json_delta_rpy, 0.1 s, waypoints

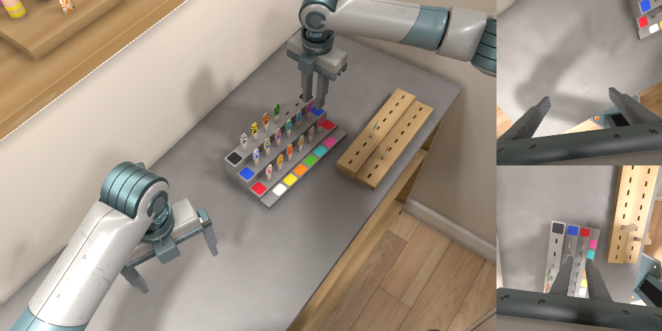R 714 -139 167, 1 0 -100, -95 -32 -1, 28. L 471 315 213, 0 0 -100, 0 -100 0, 128. Base. Camera 123 288 952, 53 -21 -82, -47 -88 -8

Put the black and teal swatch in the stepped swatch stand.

{"right": {"position": {"x": -47.9, "y": -72.5, "z": -17.5}, "rotation": {"roll": -0.3, "pitch": 0.5, "yaw": -2.1}}, "left": {"position": {"x": -0.1, "y": 0.1, "z": -0.1}, "rotation": {"roll": 0.1, "pitch": -0.1, "yaw": 0.0}}, "base": {"forward": 0.0, "left": -0.3, "turn_left": 0.0}}
